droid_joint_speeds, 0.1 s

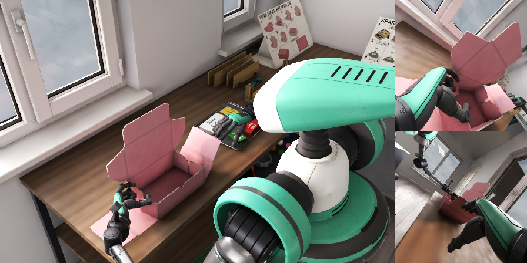R joints 31 48 -18 67 131 -87 -95, 488 -280 79, 9 67 -74, 9 73 67, 96, tips 15 -10 124, 21 103 125, 4 104 125, -12 104 122, -28 101 104. L joints 19 34 -21 87 120 -39 -3, 540 108 82, -4 -99 -14, -100 4 0, 41, tips 17 -8 112, 15 -84 115, 7 -44 74, -10 -40 66, -21 -39 60. Torso joints 222. Base. Camera -190 661 998, 53 -60 -60, -75 -66 -1

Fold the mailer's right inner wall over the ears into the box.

[0.00, 0.00, 0.00, -0.01, 0.00, 0.00, 0.00, 0.00, 0.000, 0.000, 0.000, 0.000, 0.000, 0.000, 0.000, 0.000, 0.000, 0.000, 0.000, 0.000, 0.000, 0.000, 0.000, 0.06, -0.12, 0.06, -0.14, 0.04, -0.12, -0.21, 0.49, 0.000, 0.000, 0.000, 0.000, 0.000, 0.000, 0.000, 0.000, 0.000, 0.000, 0.000, 0.000, 0.000, 0.000, 0.000, 0.000, 0.000, 0.000, 0.00]
